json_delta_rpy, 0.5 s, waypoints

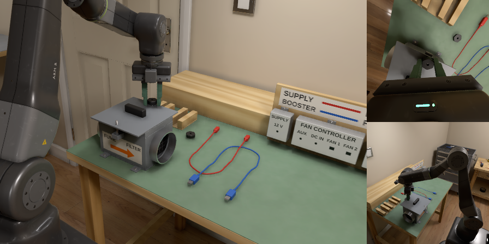R 559 63 142, 0 0 -100, 55 -84 0, 30. Base. Camera -202 -552 588, 74 48 -47, 56 -82 4

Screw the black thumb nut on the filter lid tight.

{"arm": {"position": {"x": 0.7, "y": 0.1, "z": 0.4}, "rotation": {"roll": 0.1, "pitch": 0.2, "yaw": -63.2}, "grip": 0.00}}
